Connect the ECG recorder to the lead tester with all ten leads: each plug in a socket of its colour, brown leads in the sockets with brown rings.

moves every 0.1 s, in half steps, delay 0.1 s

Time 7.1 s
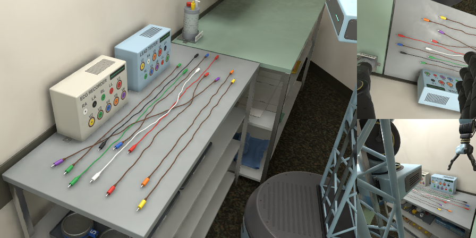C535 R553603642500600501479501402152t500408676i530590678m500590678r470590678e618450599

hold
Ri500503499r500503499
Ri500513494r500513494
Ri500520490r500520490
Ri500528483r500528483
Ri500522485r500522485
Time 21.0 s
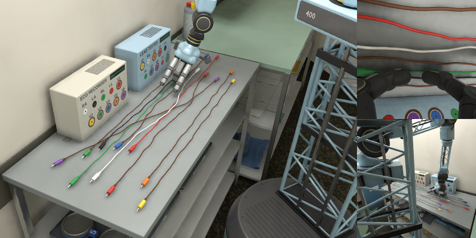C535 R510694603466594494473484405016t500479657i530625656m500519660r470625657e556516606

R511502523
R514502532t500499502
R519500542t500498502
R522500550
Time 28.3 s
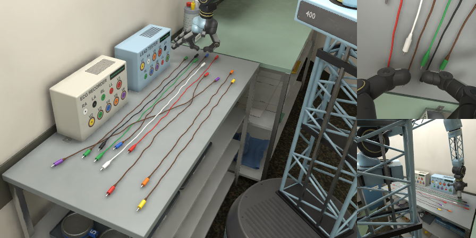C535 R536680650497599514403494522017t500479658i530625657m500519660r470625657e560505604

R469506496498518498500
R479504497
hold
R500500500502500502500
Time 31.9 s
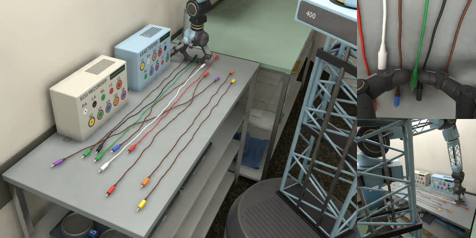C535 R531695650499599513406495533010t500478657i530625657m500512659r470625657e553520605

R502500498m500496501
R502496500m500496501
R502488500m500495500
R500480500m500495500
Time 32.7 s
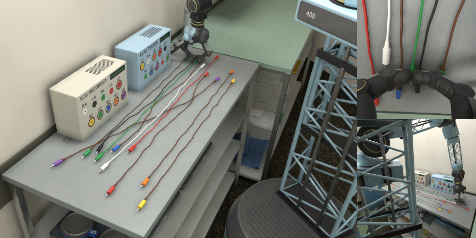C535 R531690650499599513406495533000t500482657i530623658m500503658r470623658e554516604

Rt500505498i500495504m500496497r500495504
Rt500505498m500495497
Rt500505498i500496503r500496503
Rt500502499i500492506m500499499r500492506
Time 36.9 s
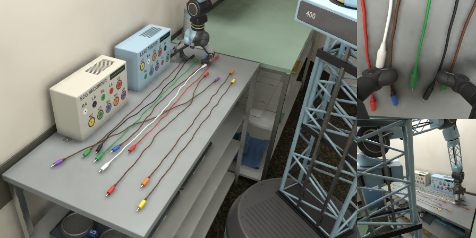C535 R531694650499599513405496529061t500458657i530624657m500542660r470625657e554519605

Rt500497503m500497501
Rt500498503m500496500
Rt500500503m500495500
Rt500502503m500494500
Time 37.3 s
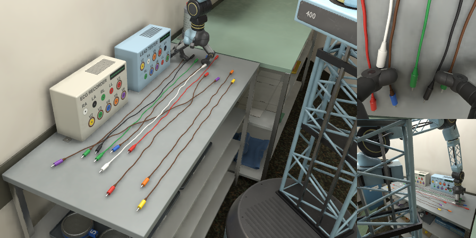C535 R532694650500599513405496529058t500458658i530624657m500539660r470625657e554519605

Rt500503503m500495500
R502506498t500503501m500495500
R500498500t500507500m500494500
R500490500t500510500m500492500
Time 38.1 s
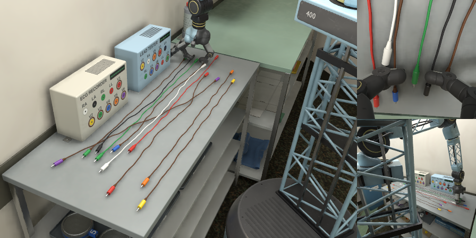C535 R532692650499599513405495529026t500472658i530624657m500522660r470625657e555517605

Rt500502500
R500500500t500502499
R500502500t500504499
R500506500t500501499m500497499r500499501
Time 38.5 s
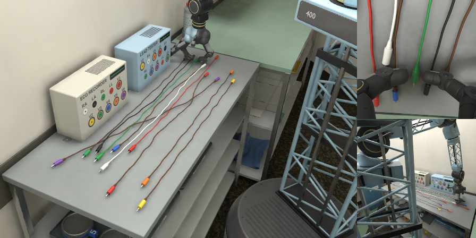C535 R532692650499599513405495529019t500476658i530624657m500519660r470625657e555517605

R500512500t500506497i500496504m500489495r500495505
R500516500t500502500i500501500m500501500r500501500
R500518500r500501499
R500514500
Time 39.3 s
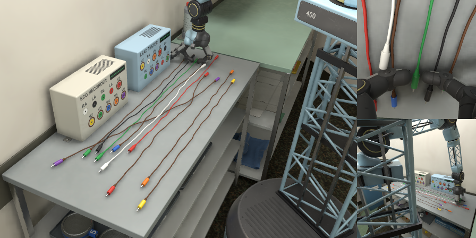C535 R532695650499599513405495529015t500480657i530623658m500518660r470622659e554520606

Rt500500502m500499501r500502498
Rt500504501i500502498m500496500
R500508498m500495500
Rm500495500
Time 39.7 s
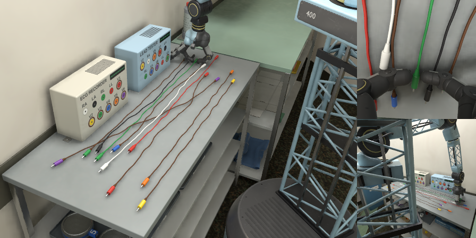C535 R532695650499599513405495529011t500482657i530623659m500516660r470621660e554520606

Rt500503501m500496500
Rt500501500i500502498m500494498
Rt500510494i500499501m500481488r500500499
Rt500518489i500495504m500470478r500496503
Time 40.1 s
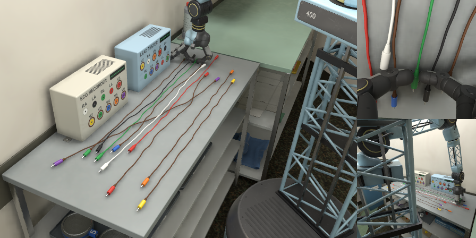C535 R532695650499599513405495529006t500484656i530622659m500513659r470621660e554520606

Rt500521487i500492506m500468475r500493505
Ri500491507m500468476r500494504
Rt500521487r500497502
Ri500492506r500499501
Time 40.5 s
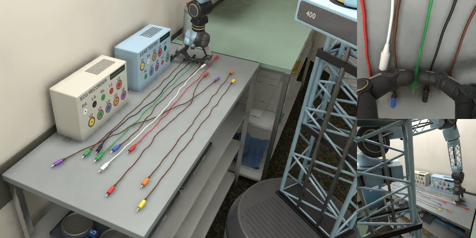C535 R532695650498599513405494529003t500485656i530617663m500511658r470609670e555520606

Rt500521486i500492506m500467475
hold
hold
R504502499t500522486i500492506r500499501
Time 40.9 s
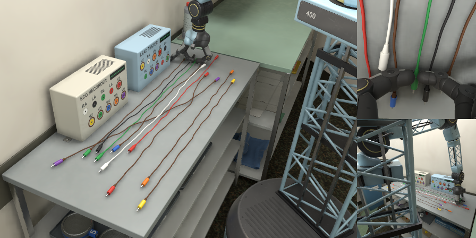C535 R532695650498599513405494529003t500485656i530616664m500511659r470609670e555519606

R504498499
R502490500
R504484498t500522485m500466473
R502480498
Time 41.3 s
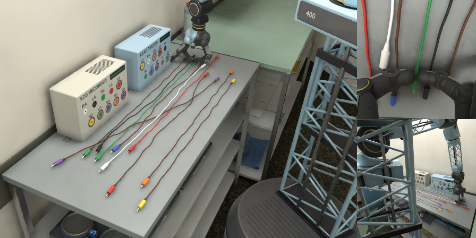C535 R532693650498599513405494529002t500486657i530610669m500511659r470608670e555518606

R500480500t500519487i500497502m500469477r500499501
R498484502t500516490i500495503m500473482r500496503
R500494500t500513492i500495503m500478486r500495503
Rt500510494i500498501m500482490r500497502
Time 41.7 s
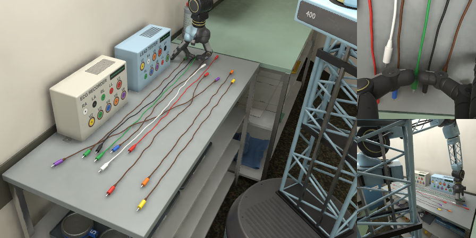C535 R532690650499599513405495529003t500485657i530604673m500511659r470604673e555515605

Ri500499500r500501499
hold
Rt500511494i500498501r500502498
Ri500497502r500505497
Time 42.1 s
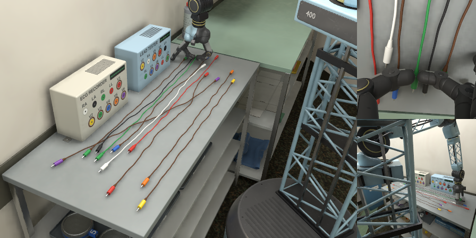C535 R532691650499599513405495529003t500485657i530603673m500511660r470601674e555515605

hold
hold
Ri500501499
hold
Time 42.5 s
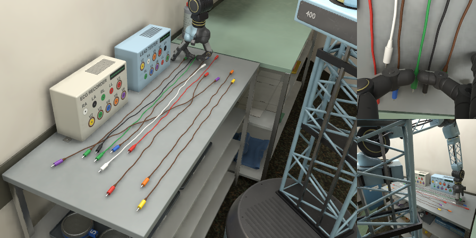C535 R532691650499599513405495529003t500485658i530600675m500511660r470607671e555515605

hold
Ri500516490r500508494
Ri500520486r500510493
Ri500518487
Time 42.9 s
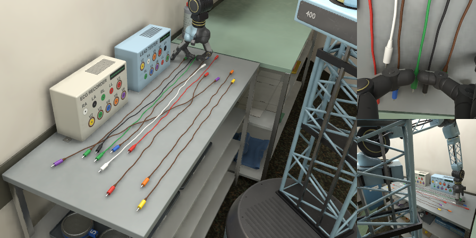C535 R532691650499599513405495529003t500485658i530609669m500511660r470609669e555515605

Ri500513489r500508494
Rr500509493
Rr500509492
Rr500509492
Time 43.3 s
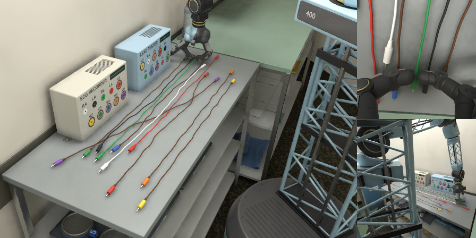C535 R532691650499599513405495529003t500485658i530624658m500511660r470620662e555515605

hold
hold
R512480498500496500500
R524460497500490502500
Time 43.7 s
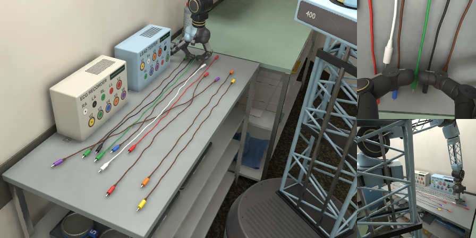C535 R532690650499599513404495529003t500485658i530624657m500511660r470626656e556514605

R541442489500480502500
R551438475500468500500
R538444449500454500500
R513456424500444500500
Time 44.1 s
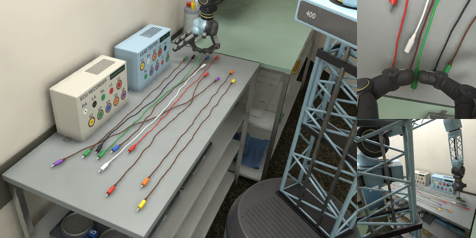C535 R540679646496599513401494512003t500485658i530624657m500511660r470626655e563504606

R482474404500440500500
R454486393498440500500
R436498389498442500500
R426502390498442500500
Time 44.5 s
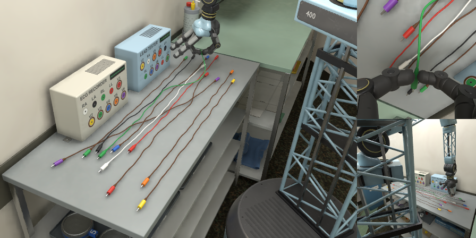C535 R535674626490599510405494470003t500485658i530624657m500511660r470626655e563495600

R419508389498444500500
R418510393500446500500
R416514396500446502500
R414516398498446502500
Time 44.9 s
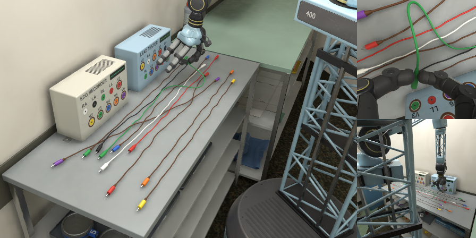C535 R519676604488599506424494435003t500485658i530624657m500511660r470626655e552495589

R419518403498446500500
R425520415498448500500
R433522430498456502500
R445524447498466502500
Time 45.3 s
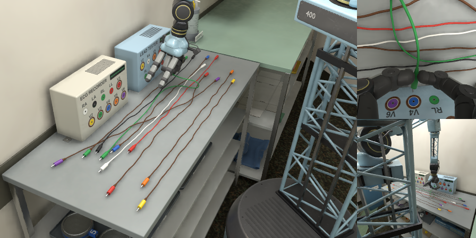C535 R501681584486599499456493410003t500485658i530624657m500511660r470626655e542502580

R462522469500478500500
R474518485500486500500
R487512496
hold
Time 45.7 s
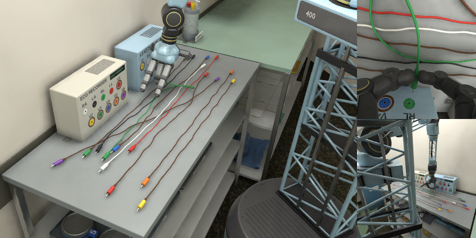C535 R495684579487599498467494406003t500485658i530624657m500511660r470626655e539506580

hold
hold
hold
R483498512498500496500e506508515
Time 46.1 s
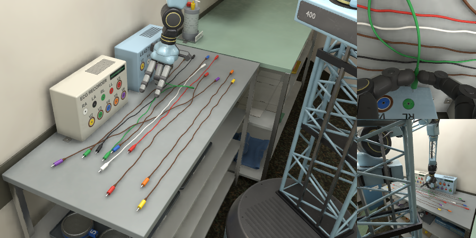C535 R494685579487599498467493406003t500485658i530624657m500511660r470626655e539507580

R467496522497500494500e514518534
R463496525497500494500e515520536
R472498518e507516521
R479498509e501510508
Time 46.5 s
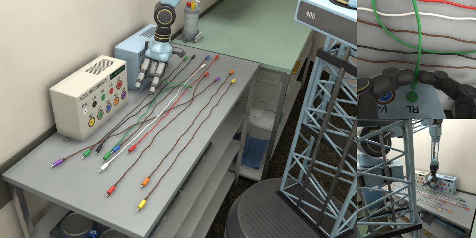C535 R489684583490599496467493406003t500485658i530624657m500511660r470626655e541510585

R482500504e498506502
R487500508501500504500
R487498508501500506500
R491498505503500506500
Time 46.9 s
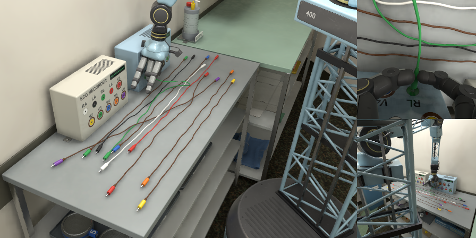C535 R486684585489599496467493406003t500485658i530624657m500511660r470626655e541511586

hold
hold
hold
hold
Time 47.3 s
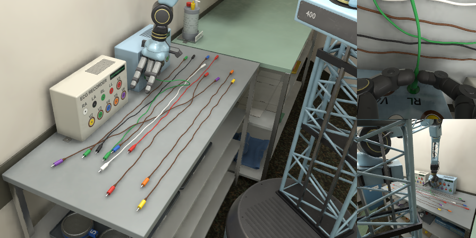C535 R485684585487599497467493406003t500485658i530624657m500511660r470626655e541510585

hold
R490496503501500504500
R485494508501500508500
R481492508503500508500
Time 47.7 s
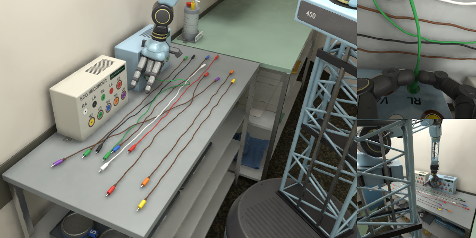C535 R485684585485599498467493406003t500485658i530624657m500511660r470626655e541510585

R479494511503500506500
hold
hold
hold
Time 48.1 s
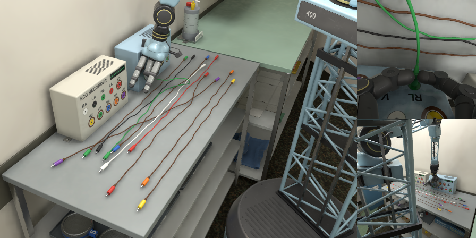C535 R484684586482598499467493406003t500485658i530624657m500511660r470626655e540510583

hold
hold
R492494501t500508496i500501499m500488494
R498494498t500502499m500497499
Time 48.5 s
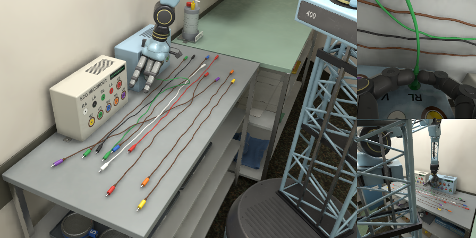C535 R484684586482598499467493406003t500485658i530624657m500511660r470626655e540510583

R500496498t500499500i500501500m500501500
R502498500500500500500i500501500
R504504498501500506500t500499499
R508506497503498510500t500499500m500501500
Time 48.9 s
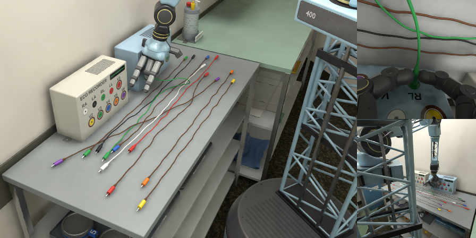C535 R484683585480598499467493406006t500483659i530623658m500512660r470626655e540509582

R511508495506496513500t500496500m500504500
R511506495506496513500t500495500m500506500r500499501
R507506495503498510500t500496499i500505496m500506499
R502502500t500499499m500503500
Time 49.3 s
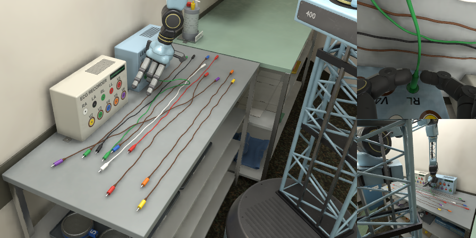C535 R485685584472596502470493405015t500479658i530620661m500518660r470626656e536508576

Rm500501500r500499501
Rt500501500m500499500
Rt500503500
Rt500505500m500495500
hold
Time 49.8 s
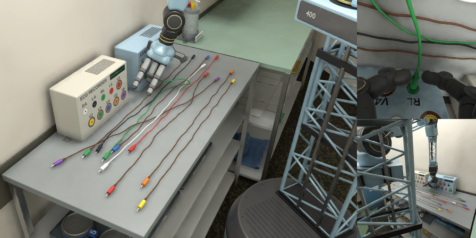C535 R485685585471596502470493405014t500481658i530623659m500518660r470625657e536508576

Rt500504500m500495500
Rt500504500m500495500
Rt500498500m500499500
Rt500505496i500500499m500489493r500498502
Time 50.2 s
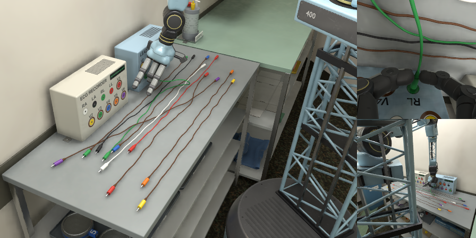C535 R485685585472596502470493405006t500484658i530623659m500513661r470625657e536508576

Rt500513491i500497503m500478485r500494505
Rt500520486i500493506m500470477r500491508
Ri500492506m500472479r500492507
Rt500521486i500492506m500468476r500492506
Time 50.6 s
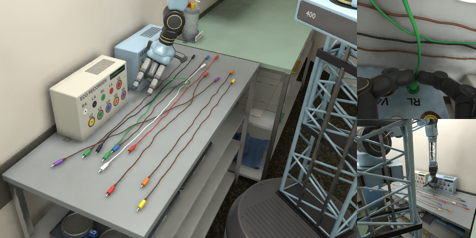C535 R486685585472596502470493405002t500485656i530619662m500511658r470620661e536508576

Rt500521486i500493505m500468475r500492506
Rt500522486i500493505m500467475r500494504
Rt500522485i500494504m500467474r500498501
hold
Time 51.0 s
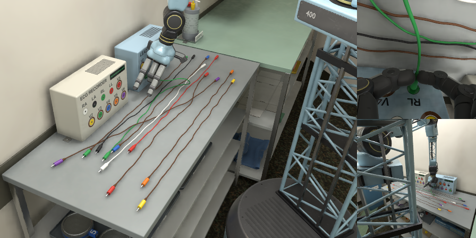C535 R486685585472596502470493405001t500486657i530610669m500510659r470608670e536508576

R498498498t500523485i500499500m500466473
R496496499i500499500
R490496501i500498501
R484496504t500523484i500495503r500505497
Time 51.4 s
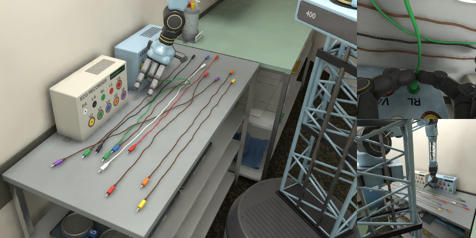C535 R486684585472596502469493405001t500486658i530605671m500510660r470603673e536508576

R480496505
R478496505
R478496505
hold
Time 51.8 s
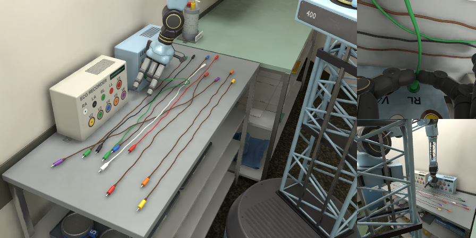C535 R485684585472596502469493405001t500486657i530601674m500511660r470608671e537508577

hold
R490496501m500465472
R496496499t500518487i500504497m500471478r500503498
R498496498t500506495i500512492m500488491r500510493
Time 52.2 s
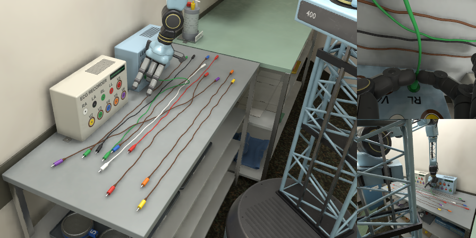C535 R485684585472596502469493405001t500486658i530601674m500511660r470608670e537508576

R499494496t500495500i500519487m500505499r500509493
Rt500493500m500508500r500514489
R502492498t500493500i500514489m500510501r500512490
R506488497m500506501
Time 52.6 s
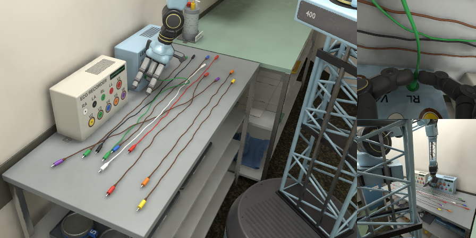C535 R484684585471596502470493405011t500481658i530618662m500515659r470617663e537507576

R512480498500502500500t500498500r500505496
R525474503500508500500
R538472513500516498500t500501500m500499500
R554478529500528498500
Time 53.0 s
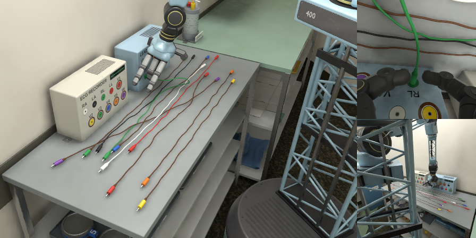C535 R488679585471596503466493406018t500478658i530625657m500519660r470624657e538502574

R568484546499538496500
R586490560498548496500
R596494574497556494500
R601500584497560494500
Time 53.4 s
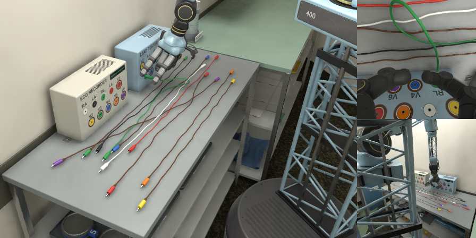C535 R503676595475596509441492420016t500479658i530625657m500518660r470624657e542497576

R600504586497558494500
R598506588497558494500
R592506593495558495500
R587508598493558495500
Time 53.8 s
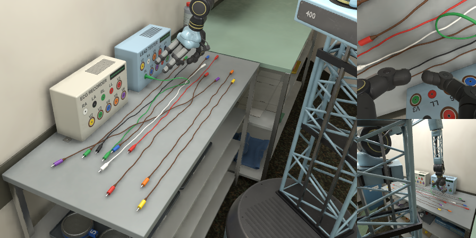C535 R523677613484597515413493451016t500479658i530625657m500518660r470624657e548497586

R582508603494558497500
R570506606494558497500
R558504608494558497500
R542504606494556499500
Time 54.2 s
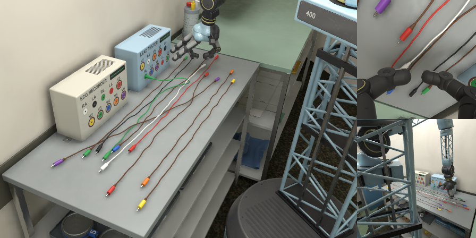C535 R539679634492599515401494491016t500479658i530625657m500518660r470624657e560500601

R529504599496552499500
R515504583496544501500
R504502566498536500500
R500504546498524500500
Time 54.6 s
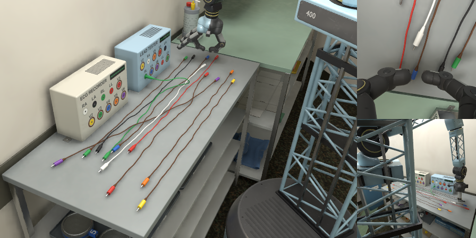C535 R545680651497599514403494523016t500479658i530625657m500518660r470624657e566503608

R498506531500516500500
R498504514
hold
R500498500
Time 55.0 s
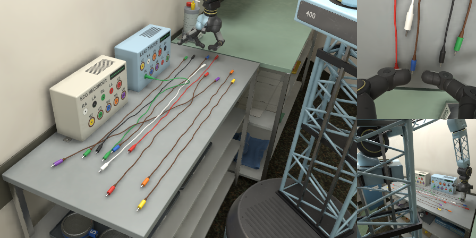C535 R545681659499599513407494536016t500479658i530625657m500518660r470624657e566506610

R502500500500500500500
hold
R500504500
R500524498
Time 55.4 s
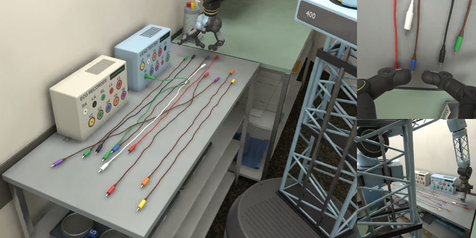C535 R545681659499599513407495536016t500479658i530625657m500518660r470624657e566506610

R499546496
R501558494
R499554494
R499540496502498500500
